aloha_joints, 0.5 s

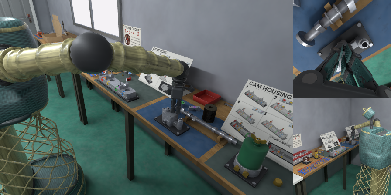R joints 120 54 42 87 -71 -68 -117, 801 -484 94, 1 0 -100, -65 -76 -1, 8. Torso joints 654. Base. Camera 276 -1153 641, 40 77 -49, 90 -45 2
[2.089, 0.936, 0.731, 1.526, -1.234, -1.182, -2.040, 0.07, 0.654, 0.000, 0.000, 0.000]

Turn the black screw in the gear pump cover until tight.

[2.122, 0.880, 0.651, 1.500, -1.166, -1.144, -1.030, 0.00, 0.653, 0.000, 0.000, 0.000]
